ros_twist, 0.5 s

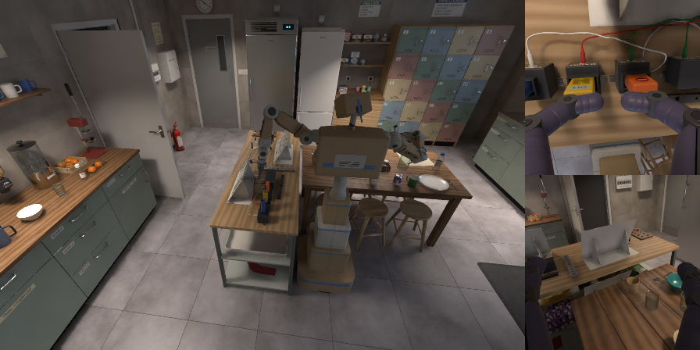R 441 -313 439, 44 89 -7, 89 -45 -13, 126, tips 0 -74 146, 0 74 147. L -48 597 276, 12 12 -99, 99 0 12, 15, tips 0 16 130, 0 -16 130. Base. Camera -1498 364 1324, 81 12 -58, 13 -99 -2

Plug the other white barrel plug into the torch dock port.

right_twist: {linear: {x: 0.000, y: -0.001, z: 0.000}, angular: {x: 0.00, y: 0.00, z: 0.00}}
right_gripper: {position: 0.126}
right_thumb: {thumb_x: 0.000, thumb_y: 0.000, thumb_z: 0.000}
right_index: {index_x: 0.000, index_y: 0.000, index_z: 0.000}
left_twist: {linear: {x: 0.032, y: -0.010, z: 0.034}, angular: {x: 0.04, y: -0.08, z: 0.00}}
left_gripper: {position: 0.015}
left_thumb: {thumb_x: 0.000, thumb_y: 0.000, thumb_z: 0.000}
left_index: {index_x: 0.000, index_y: 0.000, index_z: 0.000}
cmd_vel: {linear: {x: 0.000, y: 0.000}, angular: {z: 0.000}}
